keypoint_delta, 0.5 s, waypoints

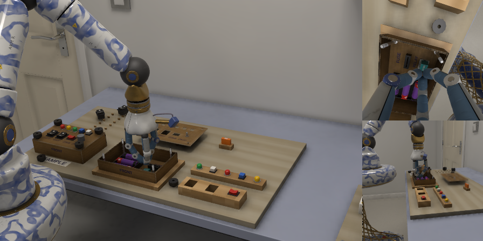R -146 687 1189, 0 100 1, -69 0 -72, 3, tips 0 -10 147, 8 5 147, -8 5 147. Base. Camera 766, -3 44 90, 100 7 0

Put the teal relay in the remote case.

R501533499496500496502500503t500500500i500500500m500501500 B500500500
